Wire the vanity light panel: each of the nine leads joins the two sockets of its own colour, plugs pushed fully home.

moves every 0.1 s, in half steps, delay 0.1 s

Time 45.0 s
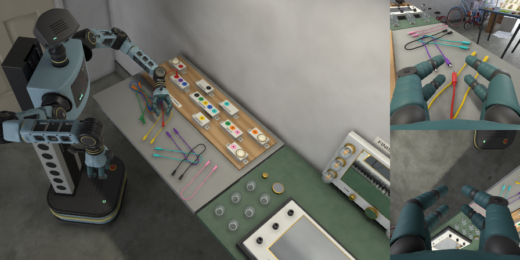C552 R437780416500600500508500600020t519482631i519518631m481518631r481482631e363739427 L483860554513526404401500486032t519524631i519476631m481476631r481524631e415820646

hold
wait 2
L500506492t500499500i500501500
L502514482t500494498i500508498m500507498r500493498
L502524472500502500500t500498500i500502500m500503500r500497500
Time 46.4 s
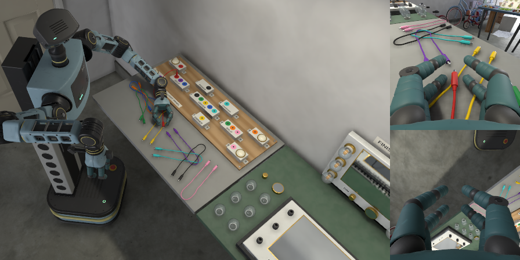C552 R437780416500600500508500600020t519482631i519518631m481518631r481482631e363739427 L485870547512526404401499487026t519521631i519479631m481479631r481521631e418827638

hold
hold
Lm500511499r500488499
Lm500517495r500483495
Lm500517494r500483494
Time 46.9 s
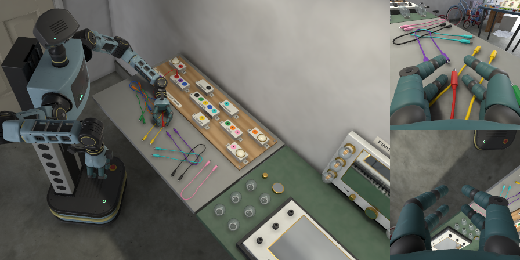C552 R437780416500600500508500600020t519482631i519518631m481518631r481482631e363739427 L485870547512526404401499487026t519521631i519479631m481486630r481514630e418827638

Lm500516493r500483493
Lm500517492r500483492
Lm500517492
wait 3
L498488502502502500500
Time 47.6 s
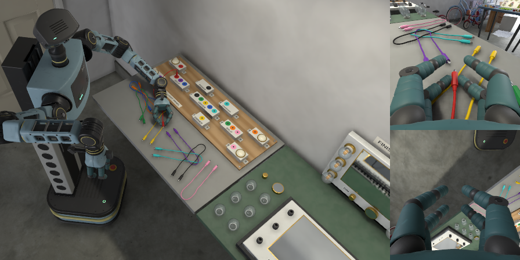C552 R437780416500600500508500600020t519482631i519518631m481518631r481482631e363739427 L485870547512526404401499487026t519521631i519479631m481488629r481511629e418827638

L498476504506502500500
L498454508512504500500
L500436514520506502500
L504416528528510502500e528418540
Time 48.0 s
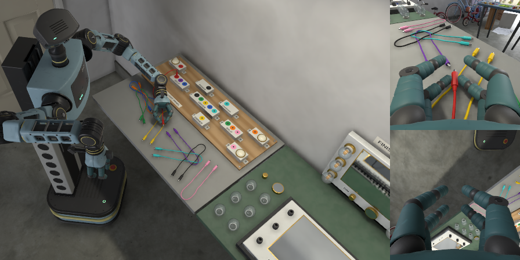C552 R437780416500600500508500600020t519482631i519518631m481518631r481482631e363739427 L484865547511530405401500489026t519521631i519479631m481488629r481511629e419824640

L509408544536512504500
L513410566540512504500
L517420582540512502500
L521432594540512502500
